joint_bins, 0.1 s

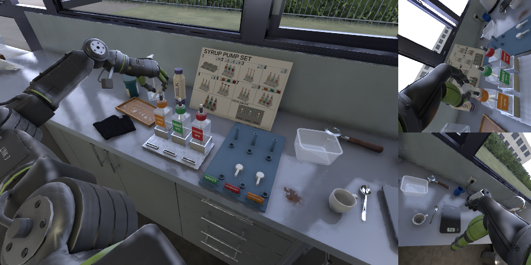R joints 98 23 -62 79 -119 99 -133, 585 -108 371, 0 0 -100, 100 0 0, 96, tips 15 -12 123, 21 106 124, 4 106 125, -13 107 122, -28 104 102. L joints 120 106 -104 79 118 -60 -70, 393 636 236, 42 14 -89, -80 53 -30, 19, tips 14 -31 124, 23 -65 125, 5 -64 125, -10 -43 56, -22 -41 51. Torso joints 450. Base. Head 48 41. Camera 79 66 577, 50 56 -66, 74 -67 0

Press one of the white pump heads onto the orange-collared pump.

128 128 128 128 128 128 128 255 128 128 128 128 128 128 128 128 128 128 128 128 128 128 128 128 128 127 126 129 127 124 9 128 128 128 128 128 128 128 128 128 128 128 128 128 128 128 128 128 128 128 128 128
